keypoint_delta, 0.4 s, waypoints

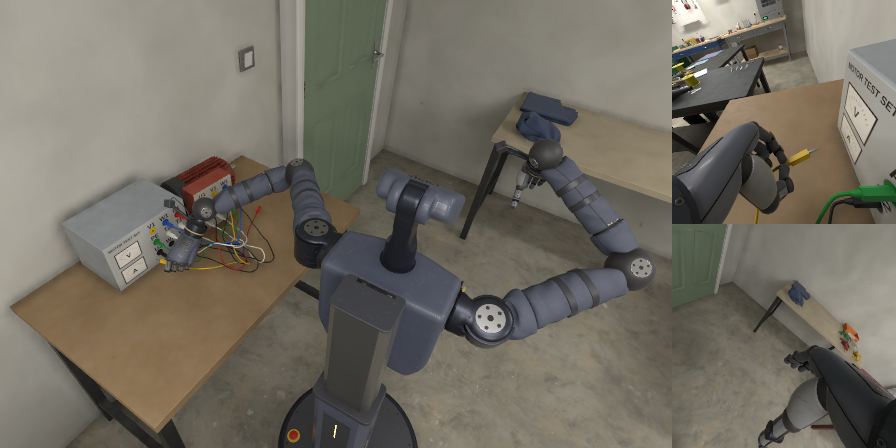R 569 711 929, 0 100 0, 49 0 87, 96, tips 15 -12 123, 21 106 124, 4 106 125, -13 107 122, -28 104 102. L -447 1024 867, -35 93 9, 22 -1 97, 0, tips 17 -38 106, 19 -52 108, 7 -45 62, -11 -43 55, -22 -42 50. Base. Camera 1107, 4 68 73, 100 -7 0

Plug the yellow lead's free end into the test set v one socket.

R500500500t500500500 L496432504519503513517505514t501488494i503511493m500500500r500500501l501500500 B500500500
